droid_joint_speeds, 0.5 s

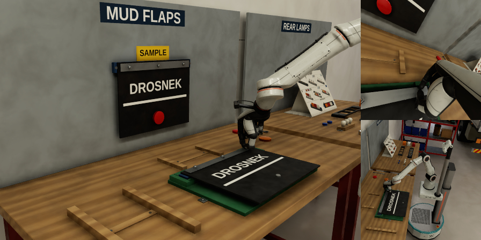R joints -35 21 109 -65 57 90, 593 232 44, 1 1 -100, 80 -60 1, 0, tips 24 51 155, 26 79 158, 9 64 89, -14 61 79, -31 59 72. Torso joints 508. Base. Camera -100 1319 460, 68 -70 -23, -71 -70 1

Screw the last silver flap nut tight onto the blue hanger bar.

[-0.03, 0.09, -0.13, 0.02, 0.26, 0.10, 1.00, 0.000, 0.000, 0.000, 0.000, 0.000, 0.000, 0.000, 0.000, 0.000, 0.000, 0.000, 0.000, 0.000, 0.000, 0.000, 0.000, 0.000, 0.000, 0.000]
